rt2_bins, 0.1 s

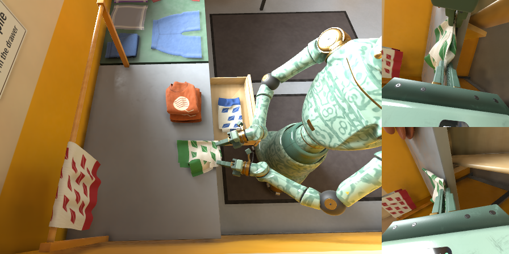R 604 -55 817, 88 -10 -46, -44 12 -89, 4. L 630 42 816, 81 -51 -29, -30 8 -95, 9. Base. Camera 835 285 1896, -10 -40 -91, -97 26 -1

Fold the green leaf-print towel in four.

0 128 128 127 128 128 128 255 128 128 127 128 128 128 238 128 128 128
